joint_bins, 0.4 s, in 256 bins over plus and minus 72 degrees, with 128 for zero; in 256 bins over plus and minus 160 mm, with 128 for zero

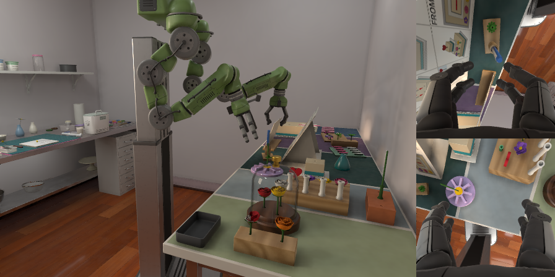R joints -9 -50 49 130 131 133 -128, 344 -154 215, 40 7 -92, -1 -100 -8, 126, tips 18 -74 147, 18 74 147, -18 74 147, -18 -74 147. L joints 4 -14 78 49 59 -155 54, 491 256 196, -4 11 -99, -99 9 5, 53, tips 18 40 147, 18 -30 147, -18 -30 147, -18 29 147. Torso joints 823. Base. Camera 308 -1271 437, -12 97 -22, 99 13 1

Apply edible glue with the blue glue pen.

128 126 132 126 128 128 128 255 128 128 128 128 128 128 128 128 128 128 128 128 121 103 119 171 98 152 60 60 128 120 127 128 135 126 128 135 126 128 121 126 126 128 128 128
